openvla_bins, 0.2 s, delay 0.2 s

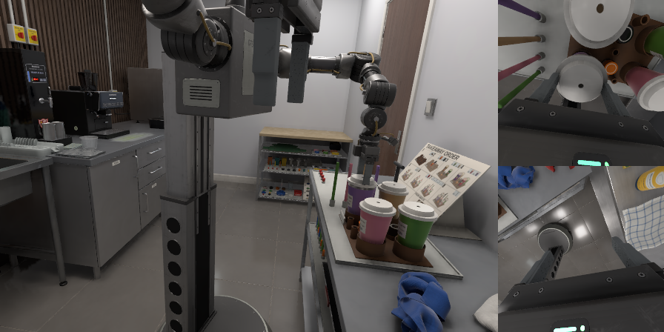R 39 -83 310, -5 96 27, -40 23 -89, 110. L 403 40 963, -5 96 27, -15 26 -95, 80. Base. Camera 463, 5 -96 -27

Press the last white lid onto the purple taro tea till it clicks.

128 128 128 128 128 128 255 127 134 130 128 128 128 162 128 128 128
